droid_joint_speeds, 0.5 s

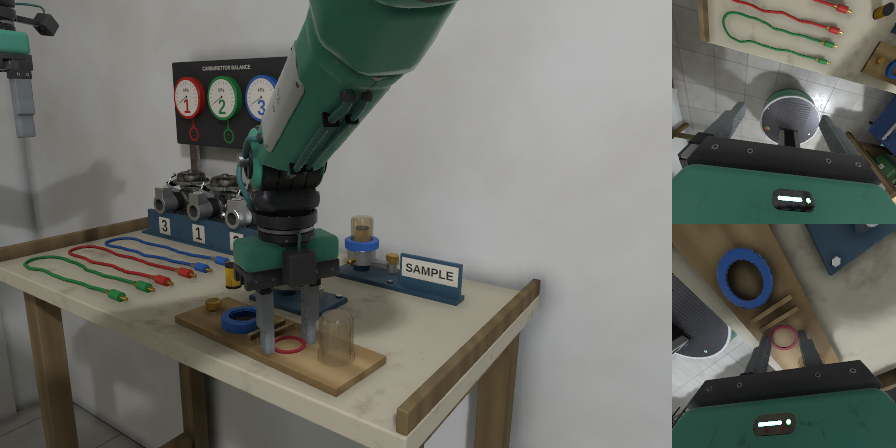R joints 101 44 -124 100 -86 64 -8, 588 -268 22, 0 0 -100, 87 -50 0, 41. L joints 101 41 -85 112 -77 97 -108, 512 156 253, -1 -1 -100, 0 -100 1, 110. Torso joints 549. Camera 139 -613 296, 82 51 -24, 53 -85 0

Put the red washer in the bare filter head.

[0.10, 0.03, 0.05, 0.05, 0.07, 0.11, -0.01, 0.68, 0.00, 0.00, 0.00, 0.00, 0.00, 0.00, 0.00, 0.00, 0.000]
